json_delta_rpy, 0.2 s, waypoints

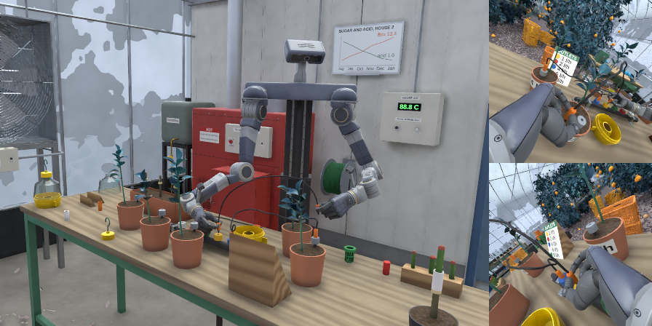R 536 -264 97, 18 93 -32, 98 -18 5, 2, tips 19 34 106, 19 57 107, 6 46 62, -10 43 56, -22 42 51. L 480 100 180, -15 -88 -45, -99 17 0, 3, tips 19 -34 107, 19 -57 108, 6 -46 62, -10 -44 56, -22 -42 51. Base. Camera 1996 62 624, -97 -16 -18, -17 99 3

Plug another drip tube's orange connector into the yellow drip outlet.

{"right": {"position": {"x": 0.0, "y": 0.5, "z": -6.2}, "rotation": {"roll": -1.7, "pitch": -3.0, "yaw": 0.1}, "grip": 0.01, "thumb": {"thumb_x": 0.0, "thumb_y": 11.0, "thumb_z": -5.0}, "index": {"index_x": 2.2, "index_y": -10.8, "index_z": -6.6}, "middle": {"middle_x": 0.0, "middle_y": 0.0, "middle_z": -0.8}, "ring": {"ring_x": -0.1, "ring_y": 0.1, "ring_z": 0.0}, "little": {"little_x": 0.5, "little_y": 0.0, "little_z": 0.0}}, "left": {"position": {"x": 0.6, "y": -1.0, "z": 0.0}, "rotation": {"roll": 0.7, "pitch": -0.1, "yaw": 0.6}, "grip": 0.00, "thumb": {"thumb_x": 0.1, "thumb_y": -11.7, "thumb_z": -5.7}, "index": {"index_x": 3.0, "index_y": 11.4, "index_z": -7.7}, "middle": {"middle_x": 0.0, "middle_y": 0.0, "middle_z": -0.8}, "ring": {"ring_x": -0.1, "ring_y": 0.0, "ring_z": -0.1}, "little": {"little_x": 0.5, "little_y": 0.0, "little_z": -0.3}}, "base": {"forward": -0.2, "left": 0.4, "turn_left": 0.0}}
